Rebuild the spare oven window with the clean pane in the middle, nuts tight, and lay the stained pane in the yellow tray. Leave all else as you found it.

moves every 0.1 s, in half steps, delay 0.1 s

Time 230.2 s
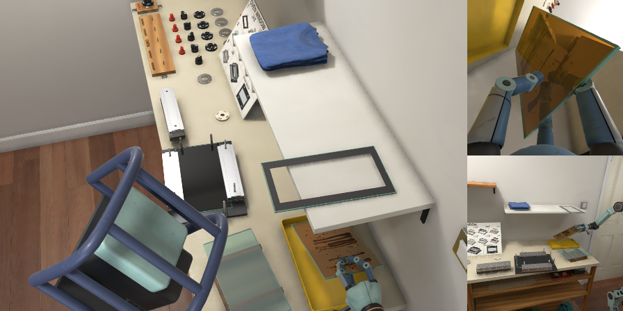C547 R567824453477512597497401512007t500489646i510507647m491506647e537749360

R499514535
R500510515
R501506504
R500500500502500500500
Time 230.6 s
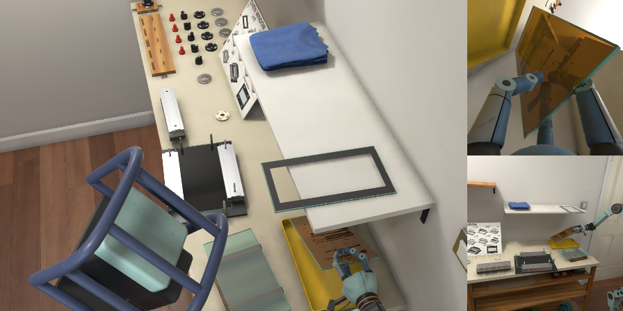C547 R566827462477513596498401513007t500489646i510507647m491506647e537753365

hold
R500496500
R500500500
R501514498
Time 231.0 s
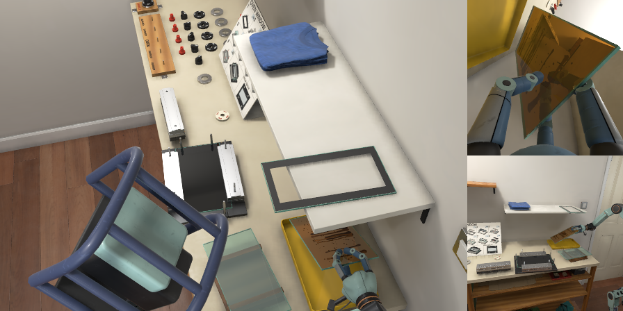C547 R566827462477513596497401513007t500489646i510507647m491506647e537753365

R501530496
R503540495
R501540496
R499536496502502501500
